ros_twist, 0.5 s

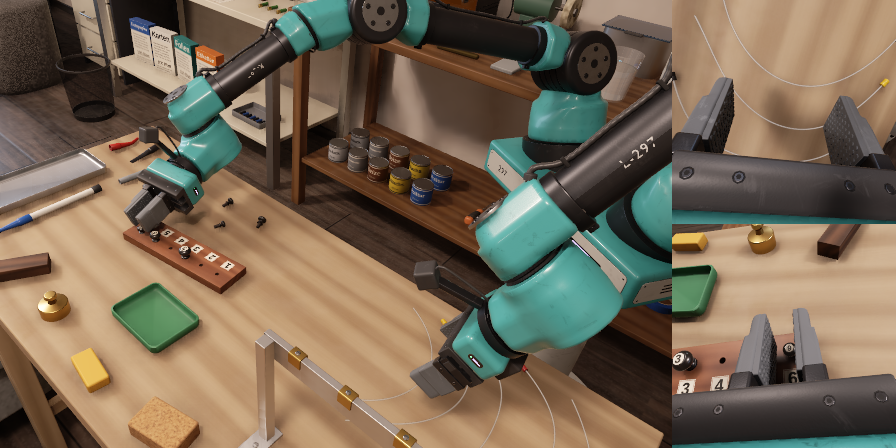R 918 -70 47, 73 60 -33, 64 -77 0, 18. L 571 341 77, 32 -39 -86, -77 -64 0, 77. Camera 856 698 599, -27 -75 -61, -95 30 6

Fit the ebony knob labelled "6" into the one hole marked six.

right_twist: {linear: {x: -0.060, y: -0.019, z: 0.072}, angular: {x: 0.00, y: 0.00, z: 0.02}}
right_gripper: {position: 0.037}
left_twist: {linear: {x: 0.000, y: 0.000, z: 0.000}, angular: {x: 0.00, y: 0.00, z: 0.00}}
left_gripper: {position: 0.077}
